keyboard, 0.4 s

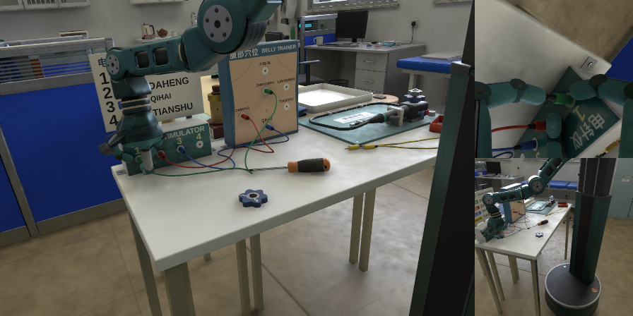R -254 312 742, -22 89 40, -41 -46 79, 35, tips 0 -20 132, 25 14 135, -25 15 136. Base. Camera 348, -3 39 92, 100 7 0

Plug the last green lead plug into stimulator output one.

> z19 thumb 0 -5 0 index -4 -3 1 middle 3 -1 1 B 0 0 0.1
